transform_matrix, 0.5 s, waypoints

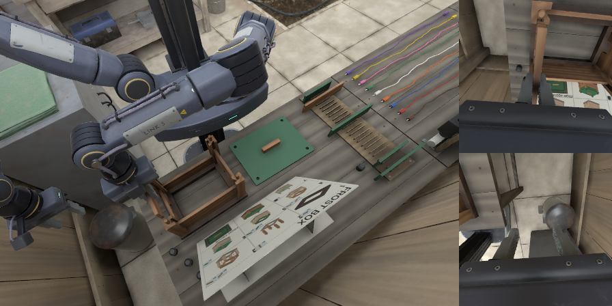R 340 -500 200, 0 0 -100, 17 -99 0, 56. L 388 -266 229, 14 3 -99, -16 99 0, 8. Base. Camera 646 -93 777, -46 11 -88, 39 92 -9
right matrix: 0.985 0.170 0.000 0.340 0.170 -0.985 0.000 -0.500 0.000 0.000 -1.000 0.200; gripper: 0.056
left matrix: -0.976 -0.165 0.143 0.388 -0.163 0.986 0.026 -0.266 -0.145 0.002 -0.989 0.229; gripper: 0.008
base: 0.000 0.000 0.000

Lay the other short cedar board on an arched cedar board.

right matrix: 0.985 0.170 0.000 0.340 0.170 -0.985 -0.001 -0.500 0.000 0.001 -1.000 0.200
left matrix: -0.976 -0.164 0.142 0.388 -0.162 0.986 0.026 -0.266 -0.145 0.002 -0.989 0.216; gripper: 0.000
